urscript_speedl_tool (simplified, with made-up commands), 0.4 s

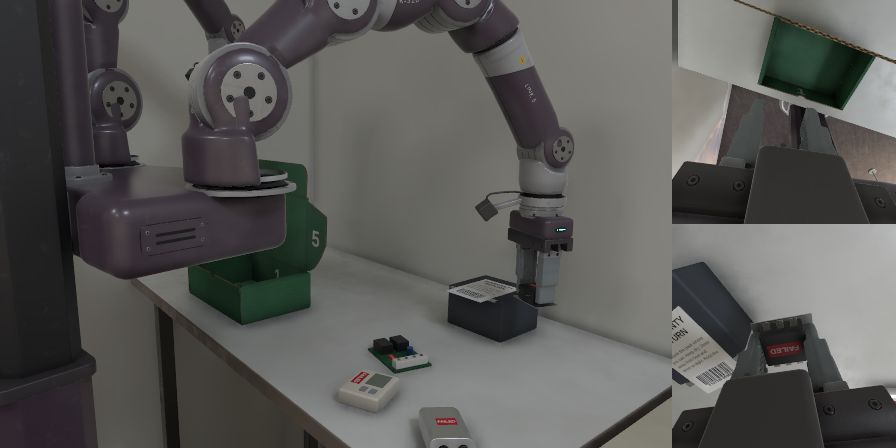R 316 264 802, 1 100 0, 27 0 -96, 39. L -226 51 1126, -1 100 0, 72 1 -69, 39. Base. Camera 375, 0 19 98, 100 0 0

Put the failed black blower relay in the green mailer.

right: speedl(in_tool([-0.069, -0.070, -0.025, 0.00, 0.00, 0.00]), a=5)
right: rq_move(176)
left: speedl(in_tool([0.001, -0.003, 0.001, 0.00, 0.00, 0.00]), a=5)
left: rq_move(150)
set_base([0.000, 0.000, 0.000])
